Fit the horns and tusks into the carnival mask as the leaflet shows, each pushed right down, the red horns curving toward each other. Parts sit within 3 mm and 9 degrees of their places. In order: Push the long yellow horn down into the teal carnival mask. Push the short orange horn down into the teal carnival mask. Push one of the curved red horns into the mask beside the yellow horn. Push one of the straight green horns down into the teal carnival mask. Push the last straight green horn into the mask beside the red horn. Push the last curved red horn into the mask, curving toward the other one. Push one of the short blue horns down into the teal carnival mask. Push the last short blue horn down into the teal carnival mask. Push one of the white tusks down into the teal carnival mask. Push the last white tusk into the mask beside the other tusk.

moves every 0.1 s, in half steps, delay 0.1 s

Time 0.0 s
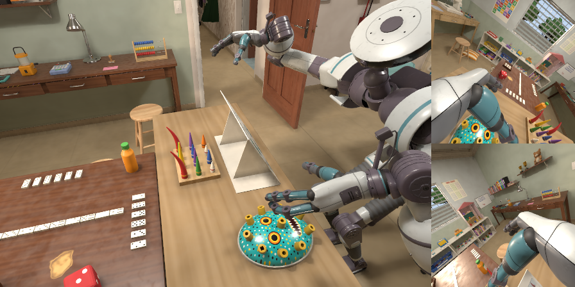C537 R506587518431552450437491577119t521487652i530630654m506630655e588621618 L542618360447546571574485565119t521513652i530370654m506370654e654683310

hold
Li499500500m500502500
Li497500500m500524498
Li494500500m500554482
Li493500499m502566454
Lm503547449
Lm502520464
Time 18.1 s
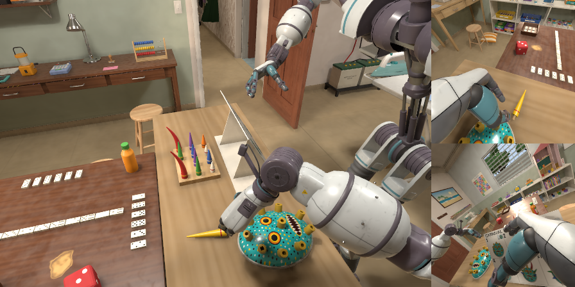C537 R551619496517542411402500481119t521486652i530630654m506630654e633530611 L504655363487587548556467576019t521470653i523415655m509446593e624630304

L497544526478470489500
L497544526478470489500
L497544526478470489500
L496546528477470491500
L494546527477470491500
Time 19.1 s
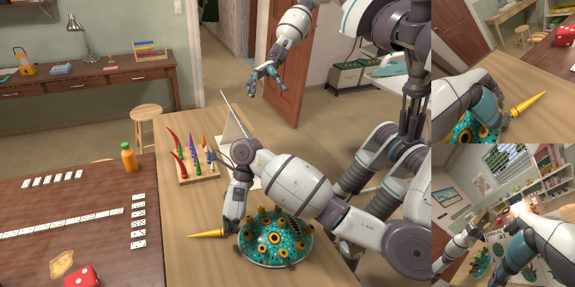C537 R551619497517542411402500481119t521486652i530630654m506630654e633530611 L501678374486599509506492599021t521471653i523413655m509446593e597634325

L497522505489484494500e424414482
L500522508491486494500e439438498
L499512506495490495500e454454503
L499506504499494496500e475476503
L500502500500498498500
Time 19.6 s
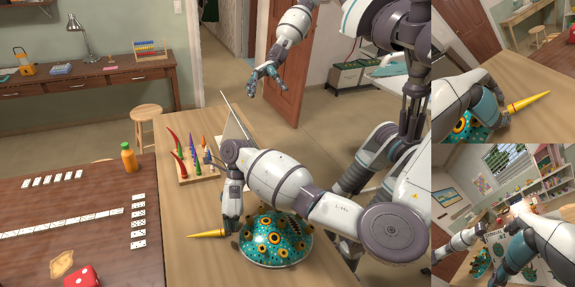C537 R551619496517542411402500481119t521486652i530630654m506630654e633530611 L501683376490599499494500600021t521471653i523413655m509446593e583619323

hold
hold
hold
L486508499
L469518500
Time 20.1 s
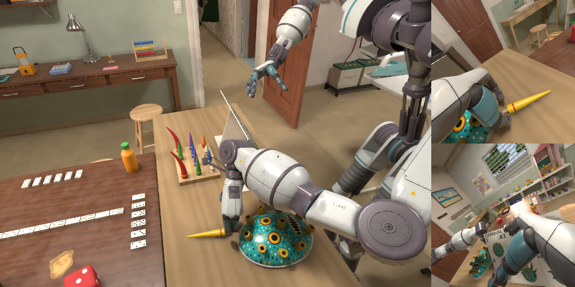C537 R551619496517542411402500481119t521486652i530630654m506630654e633530611 L501683376490599499493500600021t521471653i523413655m509446593e583619323

L453526498
L451528498500498500500t500497500i500501500
L464530499t500494500i500504500e483500523
L484530499t500494500
L496518499t500495500i500505500
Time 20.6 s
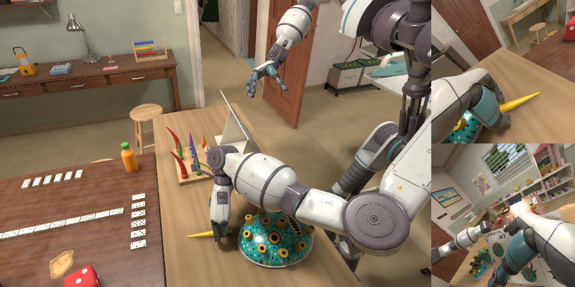C537 R551619496517542411402500481119t521486652i530630654m506630654e633530611 L491690375491600499492500600016t521467653i523415655m509446593e578620329

Lt500496500i501505500
L500502500t500496500i501506500
L500502500500500500500t500496500
Lt500496500i500505500
Lt500495500i501505500
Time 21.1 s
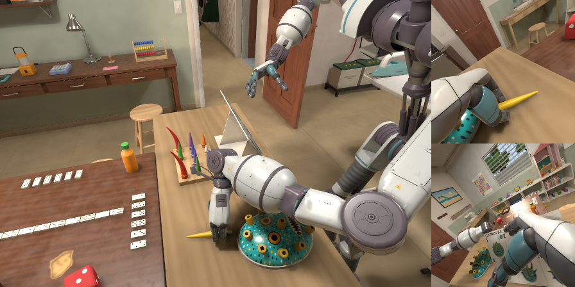C537 R551619496517542411402500481119t521486652i530630654m506630654e633530611 L491691375490600499492501600007t522461653i523421655m509446593e579620330

L500500500t500498499i500503499
L500486500t500493498i501508498m500500497
L500470500t501488496i502512496m500501496
L498456500t501486496i502513496
L500458500t502485496i502514496m500500496
